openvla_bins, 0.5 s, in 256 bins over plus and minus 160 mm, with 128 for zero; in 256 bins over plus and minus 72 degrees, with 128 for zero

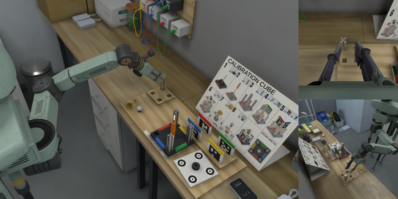R 39 -116 1359, 58 28 76, 54 57 -62, 40. Base. Camera 985, 1 -73 -68

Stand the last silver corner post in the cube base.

127 120 139 128 128 129 84 128 128 128
